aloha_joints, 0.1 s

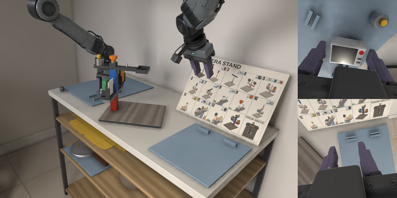R joints -11 65 -43 119 -2 -47 73, 350 -311 277, 53 0 -85, 0 -100 0, 43. L joints -8 1 2 67 -2 -59 25, 322 265 45, 1 0 -100, 42 -91 0, 83. Torso joints 761. Base. Camera -359 -756 511, 65 65 -39, 72 -69 4
[-0.135, 0.014, 0.041, 1.173, -0.037, -1.033, 0.432, 0.88, -0.193, 1.130, -0.747, 2.083, -0.032, -0.828, 1.274, 0.45, 0.761, 0.000, 0.000, 0.000]

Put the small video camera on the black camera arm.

[-0.133, 0.014, 0.037, 1.171, -0.030, -1.036, 0.435, 0.45, -0.193, 1.129, -0.747, 2.083, -0.032, -0.828, 1.274, 0.45, 0.761, 0.000, 0.000, 0.000]
